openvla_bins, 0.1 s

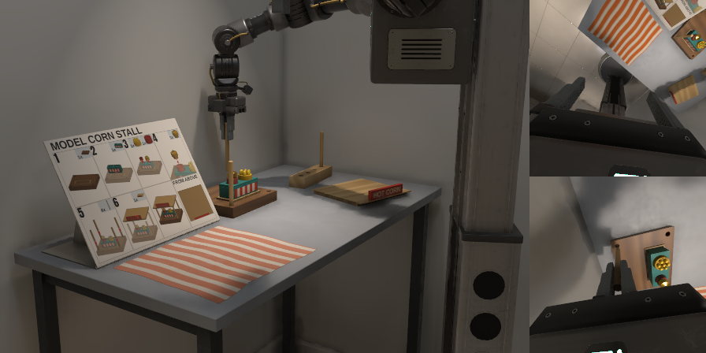R -113 -124 1956, 1 97 24, 83 13 -55, 11. L 33 -337 1285, 0 97 23, 15 -23 96, 110. Base. Camera 519, 0 -97 -23

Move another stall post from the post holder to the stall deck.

127 129 128 128 128 128 0 128 128 128 128 128 128 255 128 128 128
